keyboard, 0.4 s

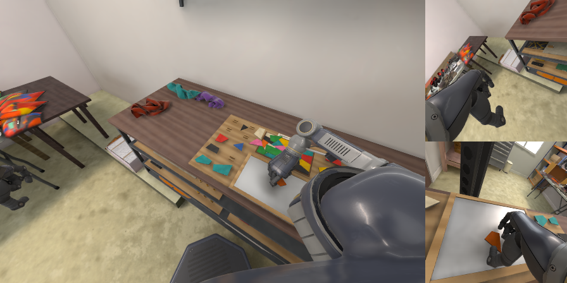R 279 557 256, 10 98 -17, -85 0 -52, 28, tips 16 17 106, 16 77 108, 6 43 74, -10 41 65, -21 39 59. L -530 406 158, 0 100 0, 52 0 -86, 31, tips 15 -15 108, 16 -79 109, 6 -43 74, -10 -40 66, -21 -39 59. Base. Camera 1418, 0 76 65, 100 0 0

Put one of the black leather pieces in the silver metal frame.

R> a10 r30 w33 i1 e9 x4 thumb 1 3 0 index 1 -3 0 middle 0 0 1 ring 0 -1 1
